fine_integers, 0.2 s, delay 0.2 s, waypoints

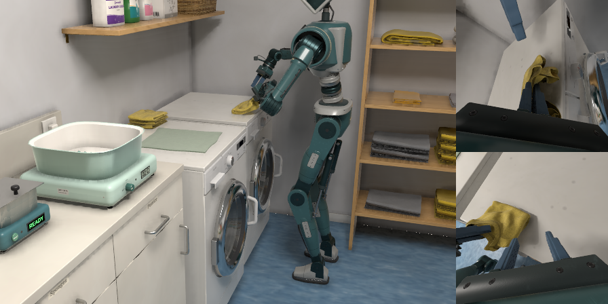R 438 -192 119, 44 36 -82, 64 -77 0, 55. L 404 -61 74, 64 -61 -46, -57 2 -82, 4. Base. Camera -423 2534 703, 33 -89 -32, -94 -35 0
43776,-19224,11883,-26575,-9541,-8260,5466,40357,-6141,7375,-14203,20777,-14947,416,0,0,0

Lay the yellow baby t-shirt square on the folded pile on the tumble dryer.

43778,-19225,11879,-26574,-9541,-8256,5467,42590,-6065,10342,-16986,21753,-14299,0,4,-4,1
